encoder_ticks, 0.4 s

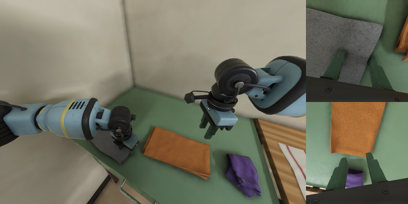R joints 126 46 -86 118 -79 97 -17, 428 -190 1013, -1 0 -100, 100 0 -1, 35. L joints 116 32 -102 113 -97 80 50, 442 119 856, 3 4 -100, -52 -85 -5, 45. Torso joints 406. Base. Head 0 38. Camera 199 0 1324, 79 0 -62, 0 -100 0
3485,2576,1069,3393,1153,3146,1852,35,3368,2414,885,3330,940,2964,2621,45,406,0,0,2048,2049,2481

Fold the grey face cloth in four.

3486,2575,1069,3391,1154,3147,1851,36,3364,2431,886,3320,945,2956,2594,24,405,0,0,2048,2049,2481
